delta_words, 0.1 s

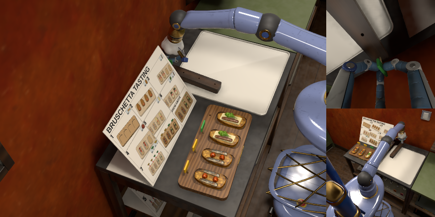R -65 1234 1227, -22 97 12, -98 -22 -4, 7, tips 0 -11 133, 12 7 133, -9 5 133. Base. Camera 1309, -6 78 62, 100 7 0

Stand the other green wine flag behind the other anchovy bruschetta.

R up 1 near 1 close 4t500503499i498498498m502500498 B500500500
